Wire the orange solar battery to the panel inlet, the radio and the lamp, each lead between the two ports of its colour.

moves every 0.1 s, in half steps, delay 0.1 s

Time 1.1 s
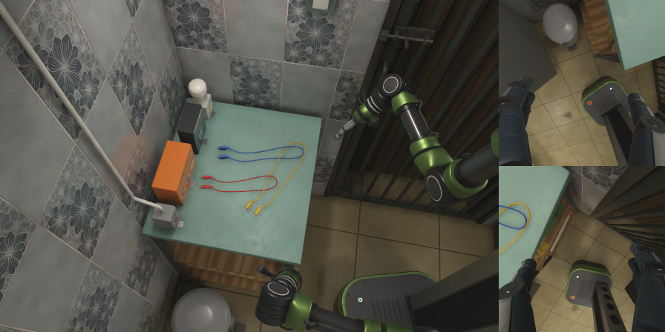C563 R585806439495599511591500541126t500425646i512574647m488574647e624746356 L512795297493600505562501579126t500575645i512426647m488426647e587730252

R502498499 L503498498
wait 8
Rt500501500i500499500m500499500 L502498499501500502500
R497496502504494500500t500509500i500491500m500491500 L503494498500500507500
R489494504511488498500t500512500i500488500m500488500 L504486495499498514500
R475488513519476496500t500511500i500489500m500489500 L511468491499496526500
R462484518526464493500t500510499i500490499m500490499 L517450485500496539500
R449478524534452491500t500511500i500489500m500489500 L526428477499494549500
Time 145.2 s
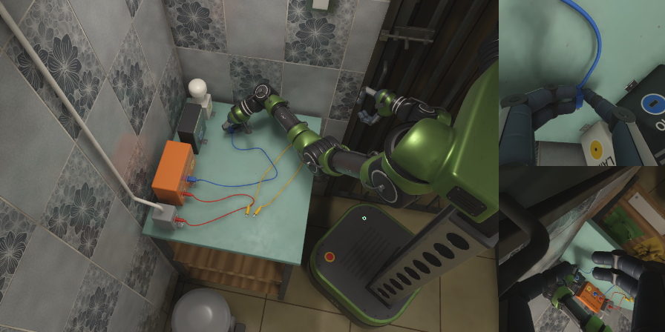C563 R588803459439572534530560426024t500479630i512520630m488520630e712778411 L470841461466594502415470458005t500508647i512486631m488486631e548776394

L479478479548476465500t500497493
L479482479552476465500t500494492
L479484479552476463500t500492494
L481488478552476463500t500491497
L479488479552476463500t500492498m500503499
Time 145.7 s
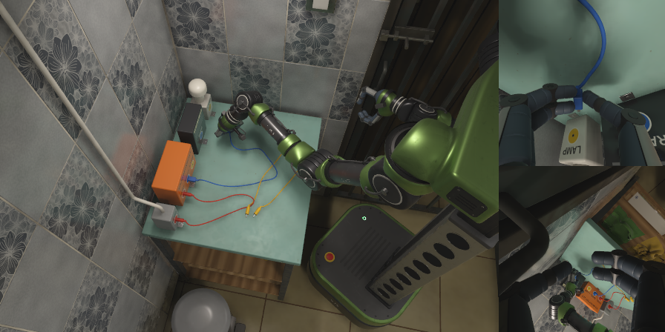C563 R588803459439572534530560426024t500479630i512520630m488520630e712778411 L467837457486594531421508440006t500508640i512485631m488484631e544781384

L481492478550476463500
L481494478552476463500
L481494478552476463500
L481498478552474463500
L481500478550474463500
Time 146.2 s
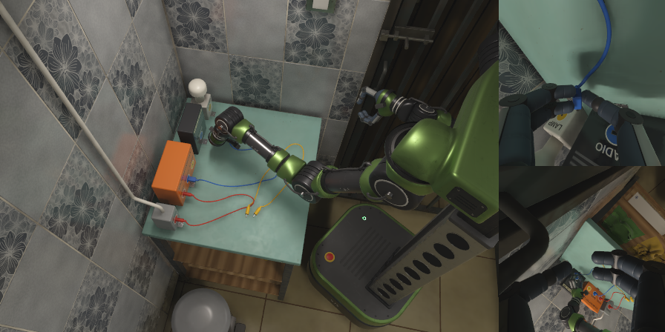C563 R588803459439572534530560426024t500479630i512520630m488520630e712778411 L463835454502578562440550438005t500507642i512484632m488484632e539783375

L483502480550474463500
L483504480552476465500
L481506480550476465500
L482508482548478467500
L478508485540480470500
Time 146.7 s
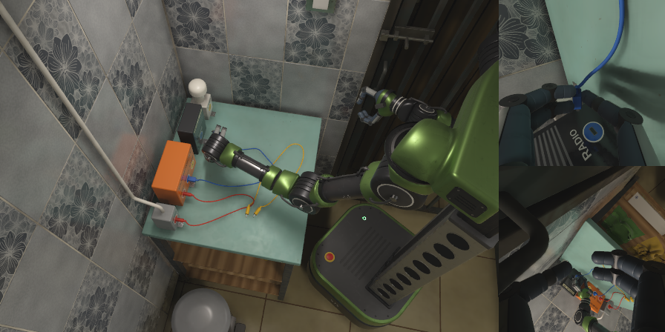C563 R588803458439572534530560426024t500479630i512520630m488520630e712778411 L459835451505550587468583454005t500507642i512484632m488484632e537784367

L475510491533484477500
L471508496522488485500
L472506500513494490500
L478504501
L484502502
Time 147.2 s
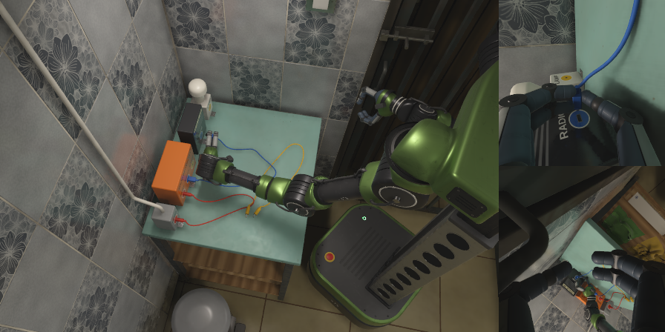C563 R588803458439572534530560426024t500479630i512520630m488520630e712778411 L454837449501528596486595472005t500506642i512484632m488484632e531782365

L492504501
hold
hold
hold
L506500497
L514498496
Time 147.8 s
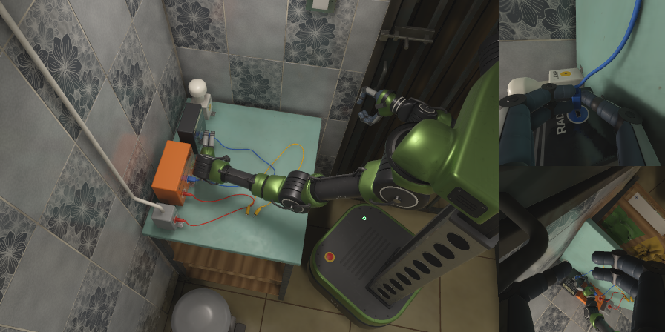C563 R588803458439572534530560426024t500479630i512520630m488520630e712778411 L451837450501528596487595472005t500506642i512484632m488483632e528779366

L526494495501502504500
L538490495497506508500
L550486497492514517500
L561482500485522524500
L569484505478530535500
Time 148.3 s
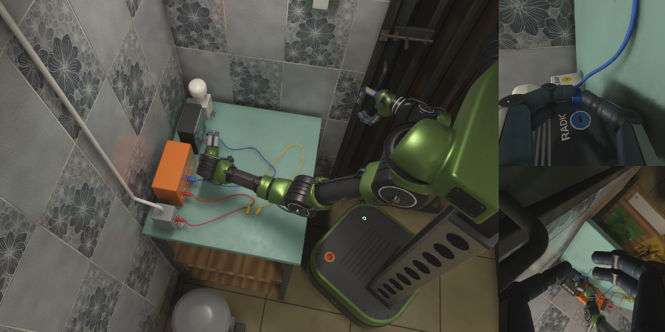C563 R588803458440572534530560426024t500479630i512520630m488520630e712778411 L456836449503530595482594471005t500506642i512484632m488483632e534784364

L572486509473536542500
L574490510470542546500
L574490510468544549500
L574494510468544549500
L574496512468544551500
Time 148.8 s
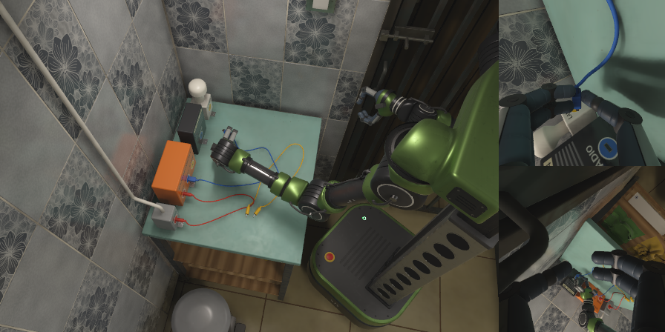C563 R588803458440572534530560426024t500479630i512520630m488520630e712778411 L471834451515550585449578463005t500506642i512484632m488483632e545789363

L576498512468544551500
L576500512468544551500
L576504512468544549500
L576506512468544549500
L578510512470544548500
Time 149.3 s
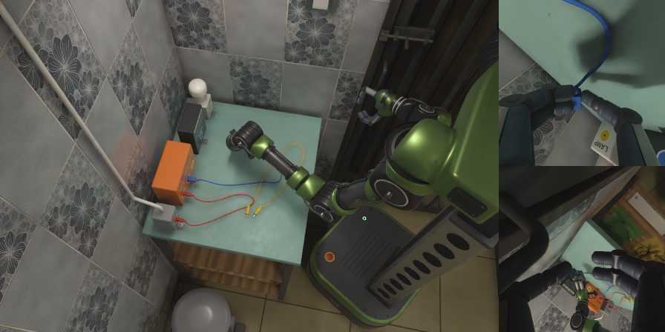C563 R588803459439572534530560426024t500479630i512520630m488520630e712778411 L487834453516574566415544471005t500506642i512484632m488483632e556793363

L578512512470542548500
L576514512470542548500
L574516512470540546500
L566522509475536542500
L553524507480530533500
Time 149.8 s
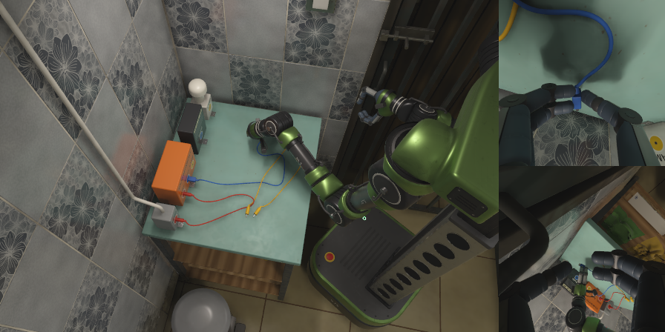C563 R588803459439572534530560426024t500479630i512520630m488520630e712778411 L502837455504590543400507494005t500506642i512484632m488483632e566795361

L537524503487522522500
L522522501492514513500
L512518498
L506514499498502502500
hold
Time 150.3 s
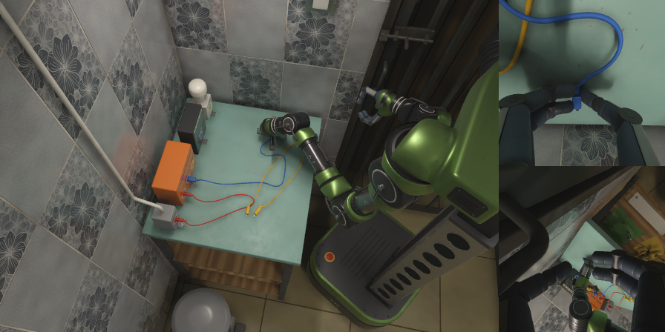C563 R588803459439572534530560426024t500479630i512520630m488520630e712778411 L510842456494594534401491510005t500506642i512484632m488483632e570796359

hold
hold
L500502498t500495498m500503499
L500504498t500498499i500501500m500501500
Lt500501500i500499500m500499500
Lt500503500i500498500m500498500
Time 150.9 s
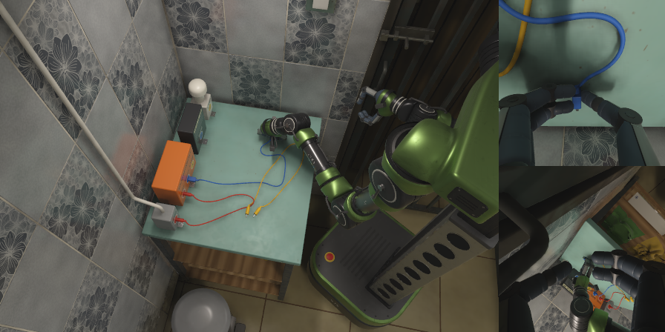C563 R589803459439572534530560426024t500479630i512520630m488520630e712778411 L510843456494594533401490510005t500506642i512484632m488483632e570796359

L500500498t500504500i500496500m500497500
L500494498t500506501i500495500m500496500
L502488498499498504500t500520494i500490499m500490499
L504482499495496509500t500517491i500495499m500494499
L506478499492494515500t500509491i500499499m500498499
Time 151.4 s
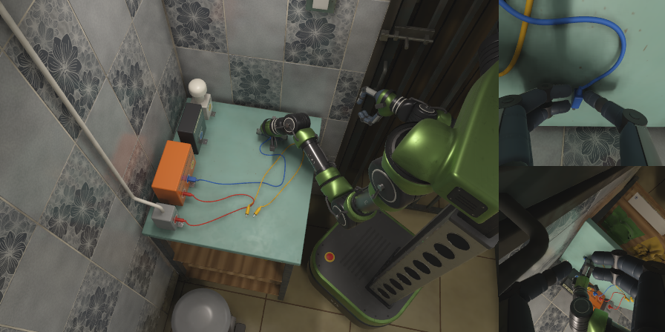C563 R588803459439572534530560426024t500479630i512520630m488520630e712778411 L510843456494594533401490510019t500514641i512478632m488477632e570796359

L508478501488492520500t500500494i500504499m500504499
L510484501483488526500t500498496i500505499m500506499
L512488500482486529500
L510490501482486531500t500499499i500502500
L510490501484488528500
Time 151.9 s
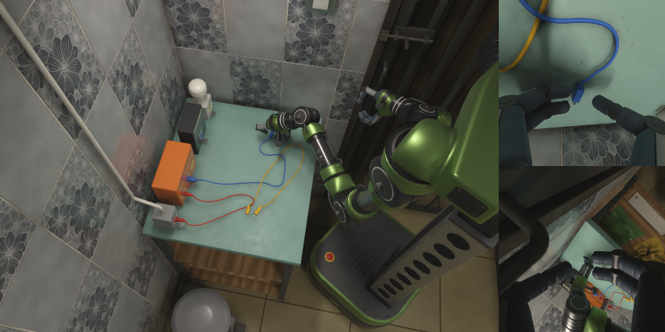C563 R588803459439572534530560426024t500479630i512520630m488520630e712778411 L511840456478595524403476505026t500522630i512479631m488479631e571796361

L508492501487490522500
L506496499490492515500
hold
hold
L500498498
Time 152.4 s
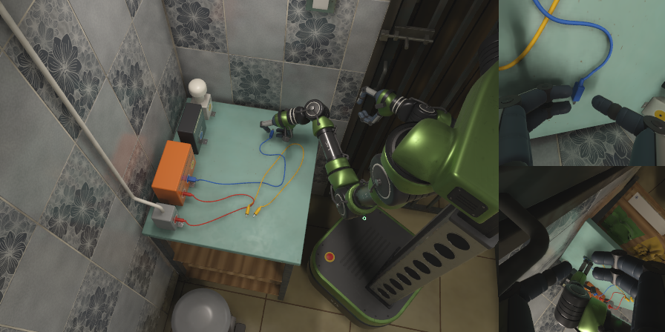C563 R588803459439572534530560426024t500479630i512520630m488520630e712778411 L512838456463592513407462501024t500521630i512480631m488480631e572795365

hold
hold
L500500498500504500500t500494500i500505500m500505500
L500500498500510500500
L500500498500518500500t500494499i500505500m500505500
L499500496500524500500t500496500i500505500m500505500
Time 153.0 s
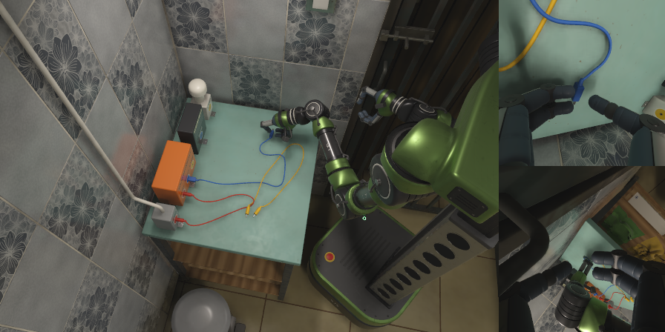C563 R588803459439572534530560426024t500479630i512520630m488520630e712778411 L512838456463592513408462504015t500516630i512484631m488483631e572795365

L500500498500528500500t500498498i500502499m500501499
L499502496500530500500t500494497i500504498m500504498
L499500496502526500500t500498499i500502499m500501499
L499500496502520500500t500495498i500504499m500504499
Lt500502502i500500501m500500501
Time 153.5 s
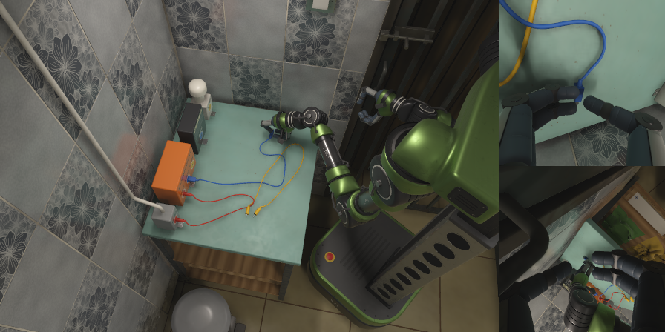C563 R588803459439572534530560426024t500479630i512520630m488520630e712778411 L512839456466592520410462522006t500511628i512488629m488488629e573796359

hold
hold
Lm500500501
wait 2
Lt500494503
hold
Lt500495503
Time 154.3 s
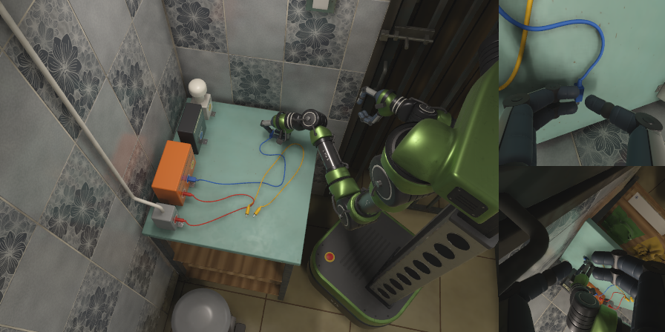C563 R588803459439572534530560426024t500479630i512520630m488520630e712778411 L512839456467592522411462524006t500512630i512488630m488488631e573797358

Lt500500505
Lt500503505
Lt500504505
Lt500506505
Lt500506505
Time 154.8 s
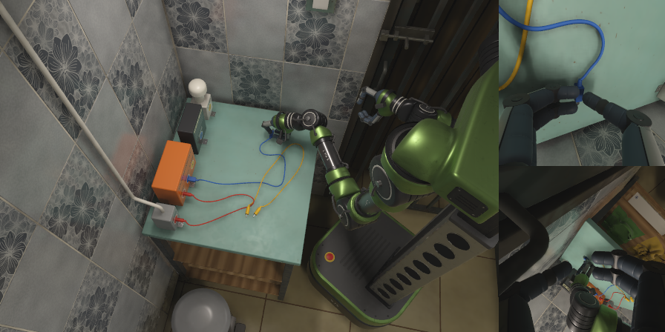C563 R588803459439572534530560426024t500479630i512520630m488520630e712778411 L512839456467592522411462524005t500510637i512488630m488488631e573797358

Lt500506505
Lt500506504
Lt500505504
hold
hold
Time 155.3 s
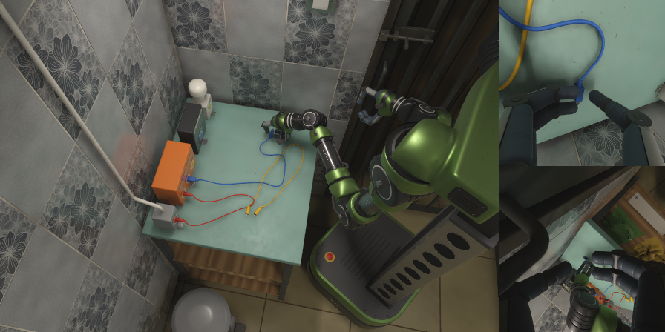C563 R588803459439572534530560426024t500479630i512520630m488520630e712778411 L512839456467592522411462524014t500519644i512488630m488488631e573797358

L500504500
L500508500500502500500
L500516500
L500520498500504500500
L502524498
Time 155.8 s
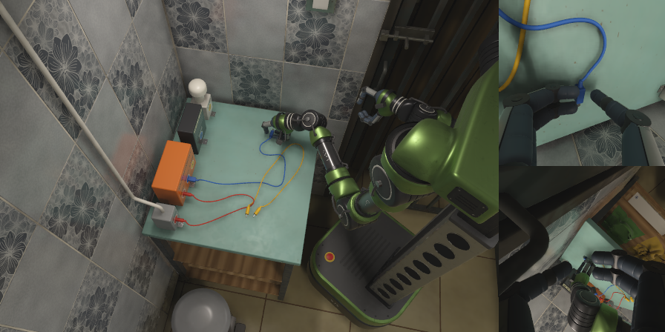C563 R588803459439572534530560426024t500479630i512520630m488520630e712778411 L512841456467592522411462525015t500521646i512488630m488488631e573796358

L502522498
L500518500500502500500
L500512500
hold
hold
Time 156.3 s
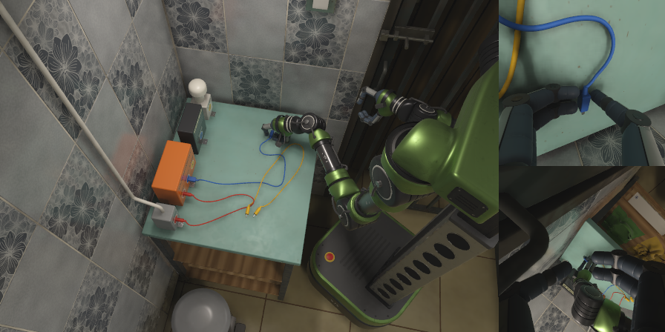C563 R589803459439572534530560426024t500479630i512520630m488520630e712778411 L512844456468592522411462527015t500521646i512489630m488488631e573797358

L500502498
hold
hold
L500500498
L497498496
hold
L497502496
L500502498
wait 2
Lt500490500
hold
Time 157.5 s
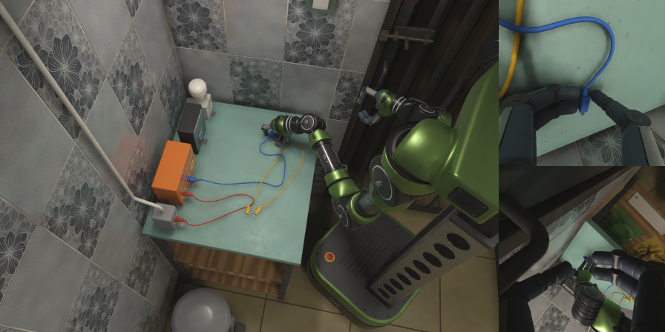C563 R589803459439572534530560426024t500479630i512520630m488520630e712778411 L511844456468592522411462527015t500521646i512489630m488488631e573797357

Lt500489499
Lt500487498
Lt500487497
hold
hold
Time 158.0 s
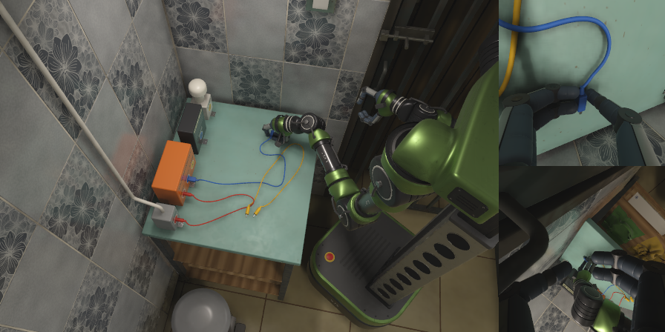C563 R589803458439572534530560426024t500479630i512520630m488520630e712778411 L511844456467592523412461526006t500512647i512488630m488488631e573796357

hold
Lt500493497
hold
hold
L503504496
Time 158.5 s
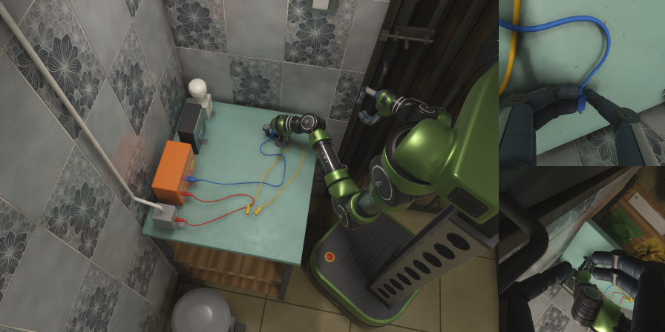C563 R589803458439572534530560426024t500479630i512520630m488520630e712778411 L511844456467592523412461526005t500510646i512488630m488488631e573797357

L503500496
L502494498
L502484498t500494498
L500476498t500494498m500502499
L502472498t500493498i500501500
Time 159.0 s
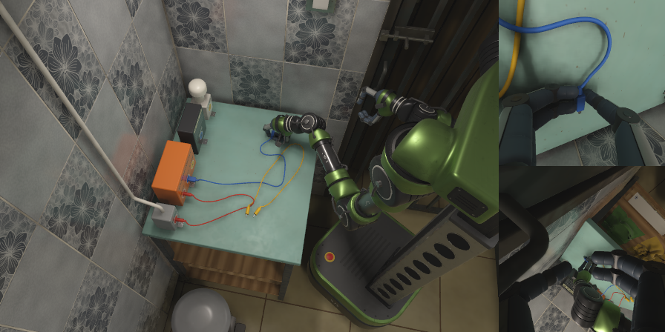C563 R588803459439572534530560426024t500479630i512520630m488520630e712778411 L511843456467592522411462527005t500509646i512487631m488486631e573797357

L502478498t500492497m500503498
L502484500t500491497
Li500502499m500504498
L500494498
hold
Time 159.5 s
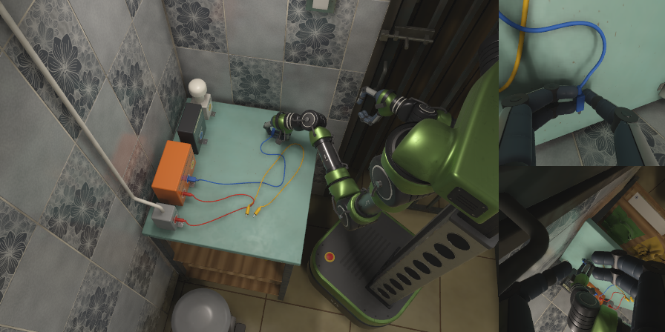C563 R589803459439572534530560426024t500479630i512520630m488520630e712778411 L512839456468592522411462527004t500507646i512487631m488486631e573797357

L500498498
hold
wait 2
L494496497503496496500
L487494496507492491500
L473490493514482482500
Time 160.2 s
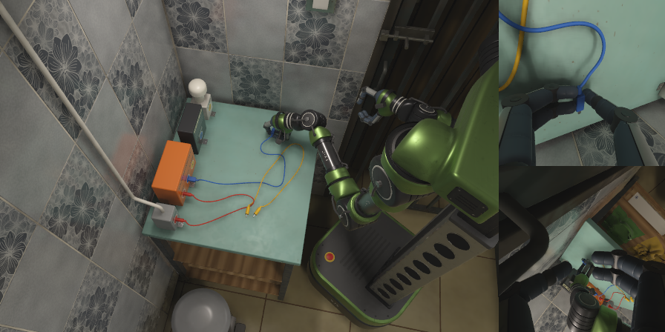C563 R588803459439572534530560426024t500479630i512520630m488520630e712778411 L511839456468592522411463526004t500507646i512487631m488486631e573797357

L463488493519476473500
L450484490524468465500
L442482487527462458500
L436480486528458454500
L436482486530456454500
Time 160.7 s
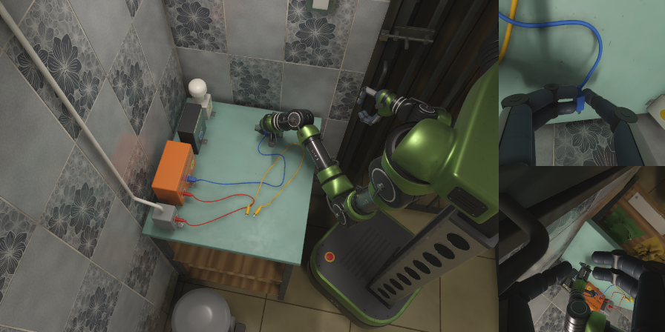C563 R588803459439572534530560426024t500479630i512520630m488520630e712778411 L504836455482594530402479506004t500507646i512487631m488486631e570796360

L436484486530456454500
L436486486530456454500
L436488486530458454500
L436490486532458453500
L436494486532456453500
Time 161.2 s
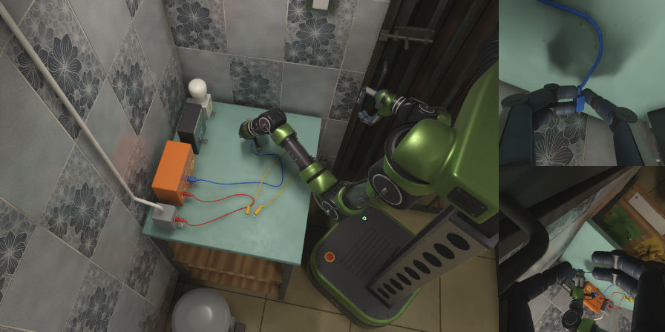C563 R588803459439572534530560426024t500479630i512520630m488520630e712778411 L491833453501588548405515474004t500507646i512487631m488486631e561794364

L438496486530456454500
L438498486530456454500
L438500486530458454500
L438502486532458453500
L438504486532458453500
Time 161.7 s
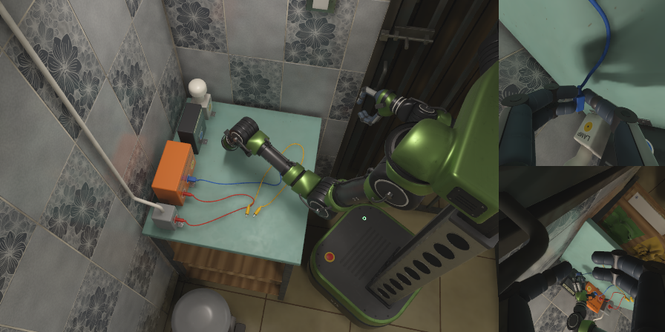C563 R588803459439572534530560426024t500479630i512520630m488520630e712778411 L477833451510573568428553455004t500507646i512487631m488486631e551790366

L440508486530456454500
L440508486530456454500
L442510487528460456500
L440510490527464460500
L445510493522472467500
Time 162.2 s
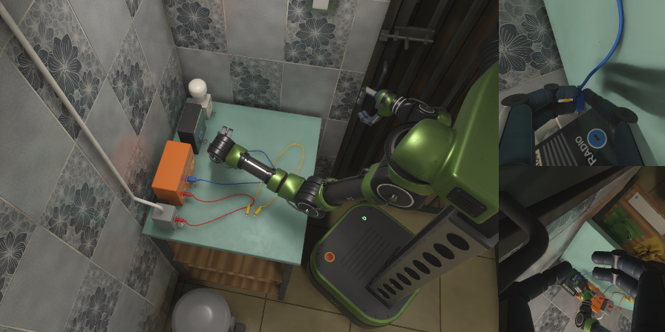C563 R588803458439572534530560426024t500479630i512520630m488520630e712778411 L464834449507552585466582453004t500507646i512487631m488486631e540787365

L447510497515478476500
L456506502508486487500
L466504504503492494500
L478502503
L486502502
